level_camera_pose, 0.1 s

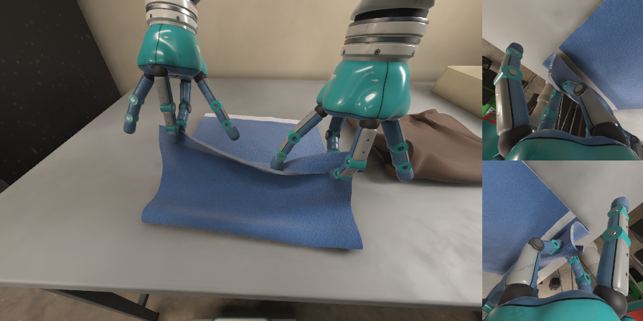R 124 170 165, -4 97 -23, -14 -23 -96, 1, tips 0 -7 120, 85 0 118, 0 8 120, -76 0 121. L -95 149 222, -7 90 -43, 13 44 89, 0, tips 0 5 125, 75 0 122, 0 -7 128, -85 0 117. Base. Head 0 43. Camera 1047, 0 68 73, 100 0 0
R531542291496597477486477404001t500500500i500500500m500500500r500500500 L476537305493590457513544589000t500500500i500500500m500500500r500500500 B500500500 E500500

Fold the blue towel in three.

R531546293496597475487475404000t500517487m500475479 L477542308492586449512552585000t500470477m500546461
